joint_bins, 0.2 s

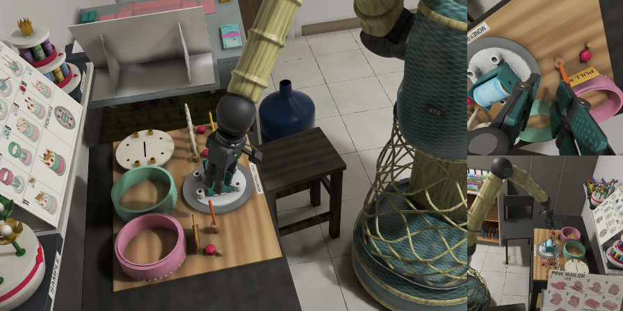R joints 152 3 -2 108 -27 -38 104, 743 -313 166, 16 -26 -95, 99 9 14, 26. Torso joints 520. Camera 1337 366 1104, -50 -52 -69, -64 76 -11

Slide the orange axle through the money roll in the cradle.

120 102 126 123 114 125 127 59 128
